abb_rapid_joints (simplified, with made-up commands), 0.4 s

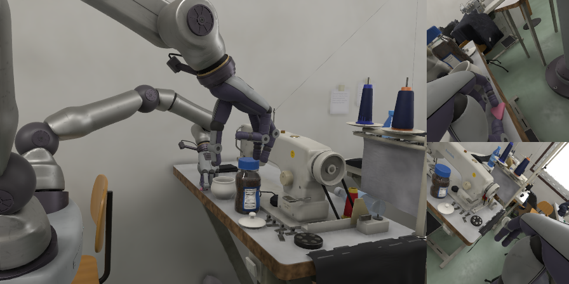R joints -6 -3 121 -23 29 3, 428 -295 257, -1 0 -100, 97 24 -1, 81, tips 16 3 137, 27 100 138, 6 100 138, -11 30 88. L joints 19 59 51 16 76 -113, 557 356 -21, -1 0 -100, 0 100 0, 2, tips 17 -32 113, 25 -69 113, 6 -31 83, -11 -27 73. Camera 183 -905 394, 30 94 -17, 95 -30 2
T_ROB_R: MoveAbsJ [-5.5,-2.7,120.8,-23.5,29.0,2.8], v10, fine, tool0;
T_ROB_R: g_MoveTo 80.6;
T_ROB_R: Set_thumb [16.4,2.6,136.5];
T_ROB_R: Set_index [26.9,99.6,138.1];
T_ROB_R: Set_middle [5.5,99.8,138.1];
T_ROB_R: Set_ring [-10.9,30.3,88.2];
T_ROB_L: MoveAbsJ [18.6,59.1,51.4,16.3,76.2,-113.2], v10, fine, tool0;
T_ROB_L: g_MoveTo 2.1;
T_ROB_L: Set_thumb [17.3,-31.7,112.6];
T_ROB_L: Set_index [24.8,-69.4,112.8];
T_ROB_L: Set_middle [5.5,-31.1,83.3];
T_ROB_L: Set_ring [-10.9,-27.1,73.2];

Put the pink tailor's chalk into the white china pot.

T_ROB_R: g_MoveTo 80.4;
T_ROB_R: Set_thumb [16.2,2.3,136.5];
T_ROB_R: Set_index [27.1,99.8,138.1];
T_ROB_R: Set_middle [5.5,100.0,138.1];
T_ROB_R: Set_ring [-10.9,30.2,87.4];
T_ROB_L: MoveAbsJ [18.5,58.9,51.7,16.4,76.0,-113.1], v10, fine, tool0;
T_ROB_L: g_MoveTo 0.0;
T_ROB_L: Set_thumb [18.2,-37.1,110.2];
T_ROB_L: Set_index [24.8,-63.9,111.6];
T_ROB_L: Set_middle [5.5,-31.1,80.3];
T_ROB_L: Set_ring [-10.9,-28.1,70.2];
